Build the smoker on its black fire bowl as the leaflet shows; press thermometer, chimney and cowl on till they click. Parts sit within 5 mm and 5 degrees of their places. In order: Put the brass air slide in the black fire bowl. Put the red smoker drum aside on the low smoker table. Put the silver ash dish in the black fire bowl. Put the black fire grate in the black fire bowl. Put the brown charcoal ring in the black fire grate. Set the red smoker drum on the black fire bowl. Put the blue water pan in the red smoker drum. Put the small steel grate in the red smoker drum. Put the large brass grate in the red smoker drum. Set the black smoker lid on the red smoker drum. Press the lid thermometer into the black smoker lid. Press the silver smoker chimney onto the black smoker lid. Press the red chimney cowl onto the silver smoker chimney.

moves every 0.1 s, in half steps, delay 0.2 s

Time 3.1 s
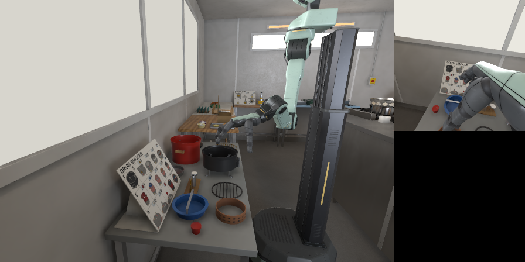C515 R539566448466583456407478529115t519487648i527625649m505626650r484626645e631560534

hold
Rm500498500
Ri497500500m500477498r500488501
Ri495500500m501448482r500451492
Ri493500499m502436455r502430465
Rm502455450r503442438
Rm502481465r503474446
Rm501496487r501495471
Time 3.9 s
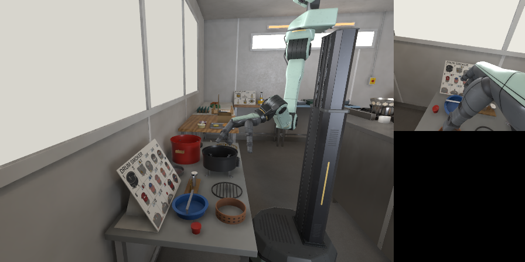C515 R539566448466583456407478529086t519487647i521622649m506562617r484562623e631560534

Rm500498492
Ri500501500m500500494
R487502512502496500500t500503501i500497500m500500496r500500499
R469504530506492501500t500507501i500493500
R457514541515480504500t500510501i500491500
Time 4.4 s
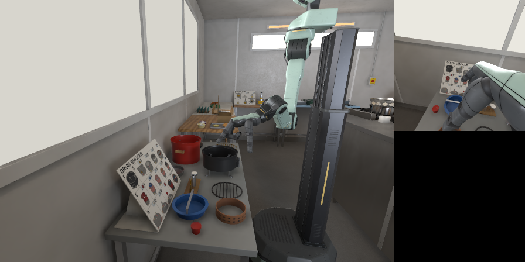C515 R538566448466583456407478529080t520487648i520621650m508552590r487548580e631560534

R453528544523468507500t500511500i500491500
R455540544529460511500t500510500i500490500
R460544539530458513500t500510500i500490500
R464542536528460513500t500510500i500489500
R466542534526462513500t500511500i500490500
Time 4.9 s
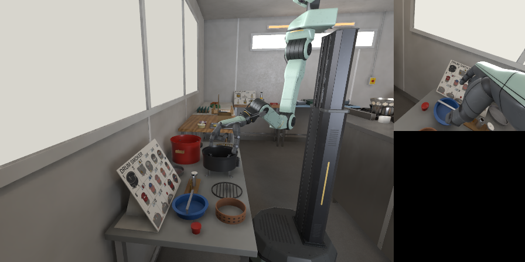C515 R527574459472589465405469498057t520502649i520605650m508553590r487548580e630560540

R468542532524462513500t500511500i500489500
R470540532522462512500t500510500i500489500
R469538530522464512500t500510500i500490500
R469538530522466512500t500510500i500495500
R469540528521464510500t500502499i500496499
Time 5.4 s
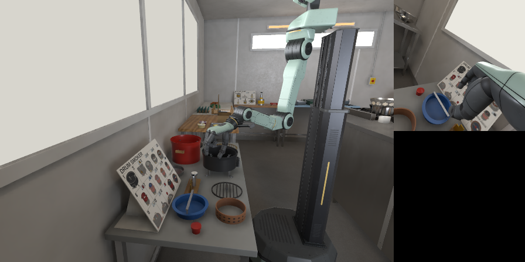C515 R519584468472593476416464460035t520517649i520590650m508553590r487548580e628561544

R467540528521464508500t500498500i500499500
R467540528523464507500t500501500i500499500
R465542530525460507500t500504500
R465544530527458507500t500505500
R462548533529456507500t500508499i500492499m500500499r500500499
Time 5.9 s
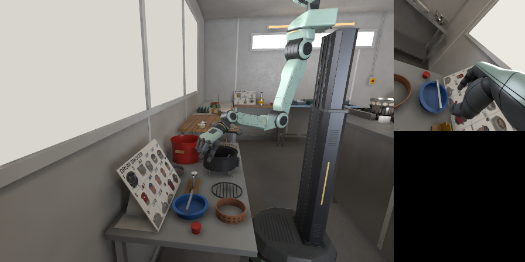C515 R510595476470594485438469428027t520523649i520585650m508553590r487548580e620559544

R458552535533454508500t501518496i502481495m500500496r500500496
R458556537533456510500t499500500i500501500m500500501r500500501
R460560537529460509500m500500502r500500501
R467554530521472506500t499491502r500500502
R476538521511486505500i499504501
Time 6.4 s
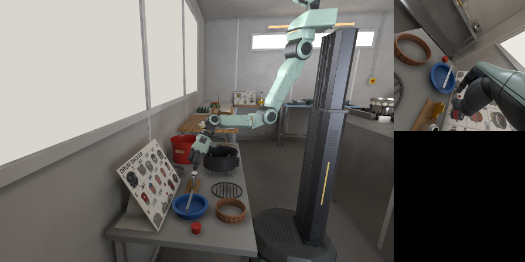C515 R499609486466594500476491403006t520537647i521572647m508552587r487548578e603553542

R489522511
hold
hold
hold
hold
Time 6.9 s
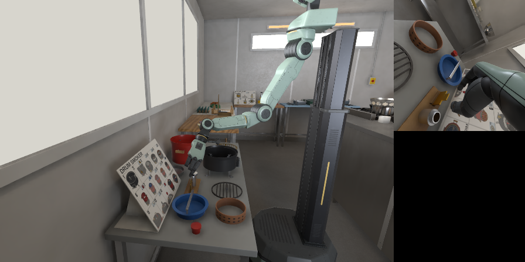C515 R493618491463593504490500401021t519528648i520584650m508553590r487548580e594548542

hold
hold
R500500500
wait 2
R496518500502502500500
R494538501502506500500
R496548498
R498546498t500502500i500497500
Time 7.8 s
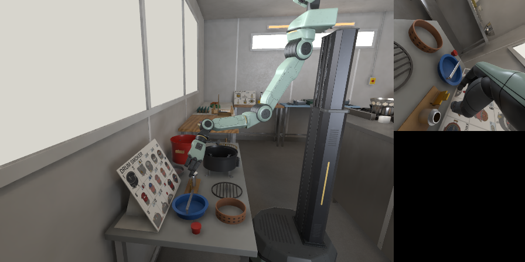C515 R493620491463593504489500401021t519528648i520584650m508553590r487548580e594548541

R500534500t500504500i500496499m500500499
R500522502t501505500i501495499m500500496r500500497
Rt501500500i500499500m499500500r500500501
Rt500499500m500500501r500500501
R502500500
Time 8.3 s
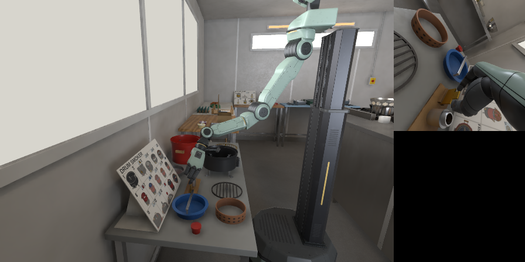C515 R492630491463593506487501401015t519532649i520580650m508553588r487548579e590546540

Rt500501500i500499500
Rt500505500i500495500
hold
Rt500504500i501495500
Rt500501499i500497499
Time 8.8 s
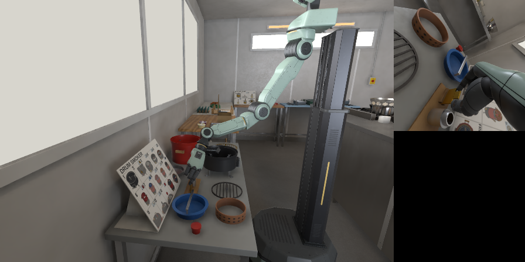C515 R492631491463593505487501401014t520533649i520580650m508552589r487548580e590546540

Rt500502499i500496499m500500497r500500497
Rt500504499i500495499m500500496r500500496
Ri501495499
Rm500500496r500501497
hold
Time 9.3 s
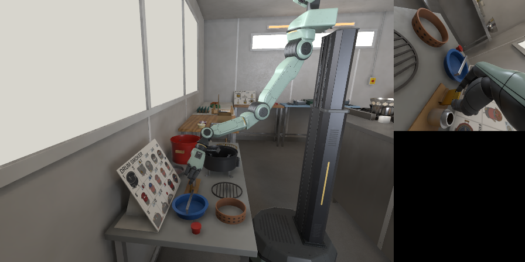C515 R492631491463593505487501401012t520534648i520577650m508553587r487548577e590546540

hold
Rt501508499i501492498m500500499r500500498
Rt501512498i502488497m500500497r500501497
Rt501512497m500500496r500501497
Rt501512497i502487496r500501497
Rm500500497r500501497
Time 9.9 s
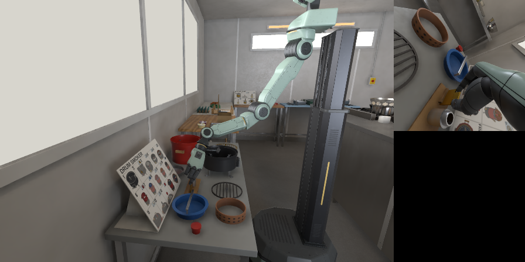C515 R492631491463593505487500401011t519535649i521577650m508553582r486550573e590546540

Rm500501497r500501497
hold
hold
R500482500
R500464500
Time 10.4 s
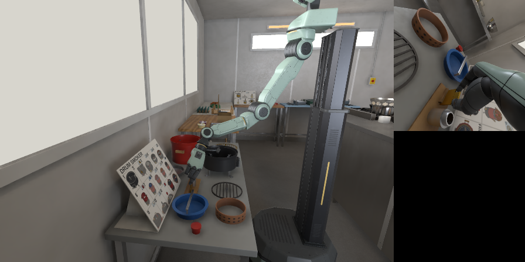C515 R492631491463593505487500401011t519535649i521578650m508554577r486551568e590546540

R498450500
R500446500
R500448500
R500454500
R500468500
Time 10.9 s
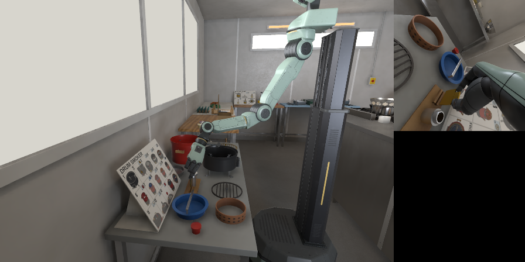C515 R492621491463593505487501401011t519535649i521578650m508554576r486551568e594548541

R498482500
R500492500
hold
hold
hold
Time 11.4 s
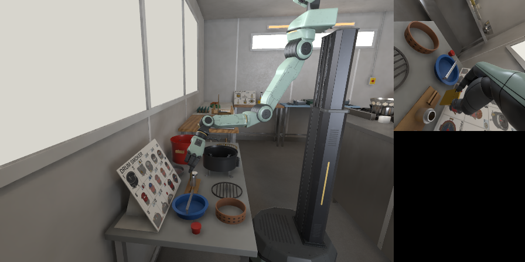C515 R492613491463593505487501401011t519535649i521578650m508554576r486551568e595549541

B496500500
B485500500
B471500500
B462500500
B461500500
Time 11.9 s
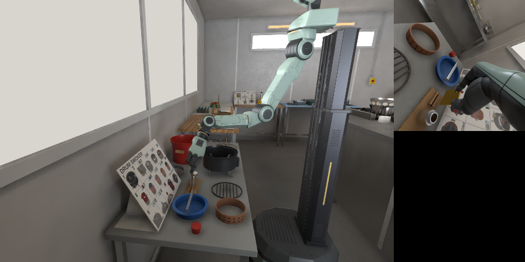C515 R495614490464593505487501401011t519535649i521578650m508554576r486551568e598549541

B467500500
Rt503512497m500500499 B481500499
hold
hold
hold
